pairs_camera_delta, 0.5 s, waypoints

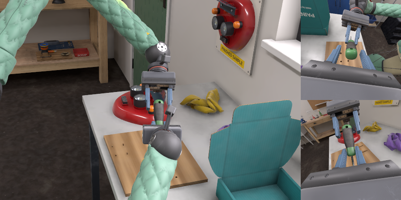R 28 79 1261, -5 -22 97, 100 2 6, 26. L 28 20 1302, 1 88 -48, -100 -2 -5, 58. Camera 1608, 4 -88 -47

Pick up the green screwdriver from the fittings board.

R: position x=-1 y=+0 z=+0 grip=-26 | L: position x=-1 y=+20 z=-11 rotation rx=-0.1 ry=-0.1 rz=-0.2
